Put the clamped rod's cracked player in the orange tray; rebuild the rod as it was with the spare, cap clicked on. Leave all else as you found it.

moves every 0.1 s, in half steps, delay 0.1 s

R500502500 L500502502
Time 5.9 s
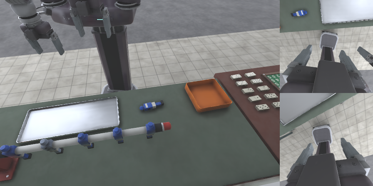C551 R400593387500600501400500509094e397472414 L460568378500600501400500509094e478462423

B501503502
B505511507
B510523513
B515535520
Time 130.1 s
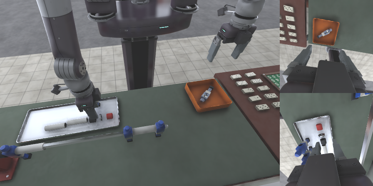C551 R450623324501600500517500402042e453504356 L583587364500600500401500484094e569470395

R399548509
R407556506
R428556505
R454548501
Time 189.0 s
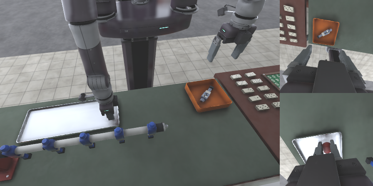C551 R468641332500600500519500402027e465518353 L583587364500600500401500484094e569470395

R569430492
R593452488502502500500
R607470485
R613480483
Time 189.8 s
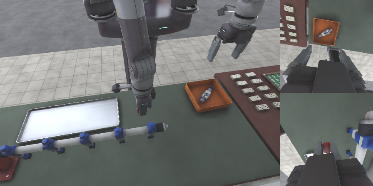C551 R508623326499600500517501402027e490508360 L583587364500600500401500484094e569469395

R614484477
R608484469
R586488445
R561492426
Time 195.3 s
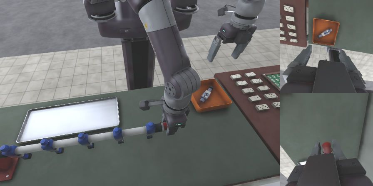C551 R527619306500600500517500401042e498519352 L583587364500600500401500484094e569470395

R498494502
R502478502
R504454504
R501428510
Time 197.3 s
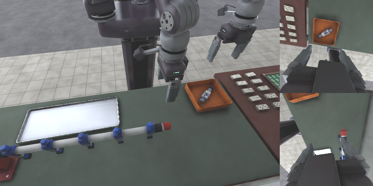C551 R523592328500600500517500401094e491489371 L583587364500600500401500484094e569470395

hold
hold
hold
hold
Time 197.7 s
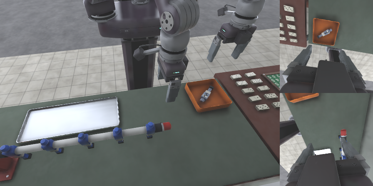C551 R523592328500600500517500401094e491489371 L583587364500600500401500484094e569470395

done
